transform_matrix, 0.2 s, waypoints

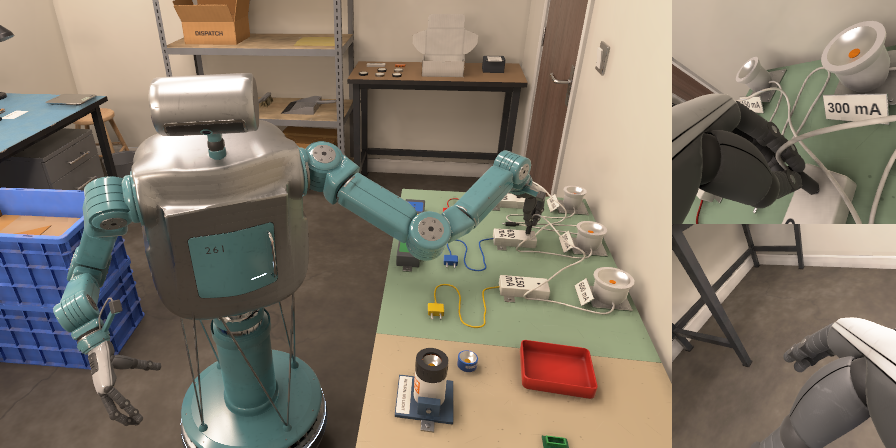R 357 -244 746, 15 72 -67, 87 -43 -26, 96, tips 15 -12 123, 21 106 124, 4 106 125. L 231 777 866, -1 3 -100, 41 -91 -3, 0, tips 14 -45 123, 24 -56 125, 6 -57 126. Base. Camera 1236 -106 1591, -82 27 -50, 33 94 -3
right matrix: 0.477 0.866 0.151 0.357 0.543 -0.425 0.724 -0.244 0.691 -0.263 -0.673 0.746; gripper: 0.096; thumb: 0.015 -0.012 0.123; index: 0.021 0.106 0.124; middle: 0.004 0.106 0.125
left matrix: 0.910 0.414 -0.005 0.231 0.414 -0.910 0.033 0.777 0.009 -0.032 -0.999 0.866; gripper: 0.000; thumb: 0.014 -0.045 0.123; index: 0.024 -0.056 0.125; middle: 0.006 -0.057 0.126
base: 0.000 0.000 0.000

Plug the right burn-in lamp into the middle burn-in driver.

right matrix: 0.478 0.866 0.150 0.357 0.546 -0.426 0.721 -0.241 0.688 -0.262 -0.677 0.747
left matrix: 0.913 0.408 -0.002 0.235 0.408 -0.913 0.002 0.775 -0.001 -0.003 -1.000 0.858; thumb: 0.015 -0.042 0.123; middle: 0.006 -0.057 0.124
